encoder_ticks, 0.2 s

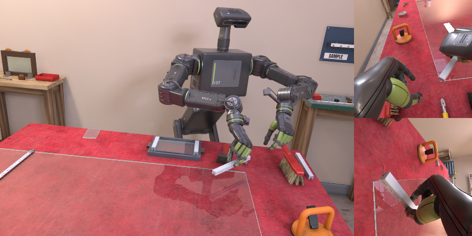R joints 75 31 -79 81 35 -70 23, 656 -197 68, 20 -47 -86, 92 39 0, 6, tips 15 31 124, 16 59 125, 6 45 63, -10 43 55, -22 42 51. L joints 81 21 -81 79 63 -54 65, 613 -28 108, -5 -43 -90, -99 10 1, 18, tips 15 -24 125, 15 -70 125, 6 -43 75, -10 -40 66, -21 -39 60. Torso joints 351. Base. Camera 1535 -699 593, -90 28 -35, 27 96 7
2906,2399,1154,2969,2445,1256,2305,6,15,31,124,16,59,125,6,45,63,-10,43,55,-22,42,51,2966,2285,1129,2943,2760,1439,2787,18,15,-24,125,15,-70,125,6,-43,75,-10,-40,66,-21,-39,60,351,0,0,2048

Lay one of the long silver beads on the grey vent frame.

2906,2399,1154,2971,2444,1254,2306,0,17,49,119,19,42,119,6,45,63,-10,44,55,-21,41,51,2966,2287,1130,2945,2759,1439,2788,18,15,-24,125,15,-70,126,6,-43,74,-9,-40,66,-21,-39,60,351,-2,4,2039
